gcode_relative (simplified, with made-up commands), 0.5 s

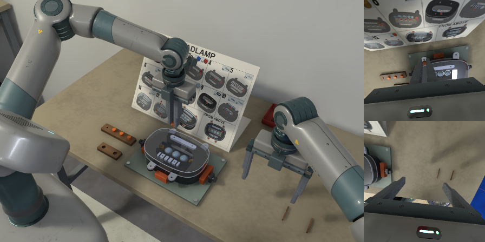R 529 -278 116, 0 0 -100, 11 -99 0, 128. L 569 88 98, 0 0 -100, 11 -99 0, 12. Camera -15 -396 840, 57 44 -70, 62 -78 2

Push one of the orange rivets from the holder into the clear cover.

T1 G91 G1 X0.0 Y0.4 Z0.1 A0.0 B0.0 C0.0 S127.5
T2 G91 G1 X-0.6 Y0.9 Z-4.8 A0.0 B0.0 C0.0 S0.2
